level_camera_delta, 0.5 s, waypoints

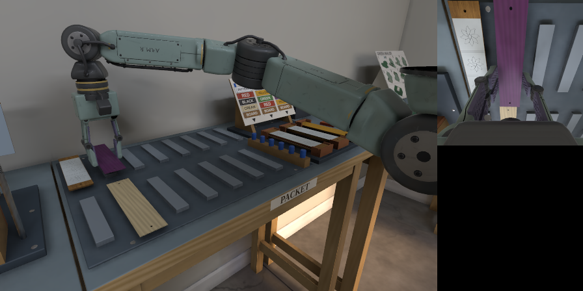R -277 227 546, 0 100 0, 80 0 60, 45. Base. Camera 260, 0 36 93, 100 1 0

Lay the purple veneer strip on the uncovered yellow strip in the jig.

R650464542500500500494 B500500500
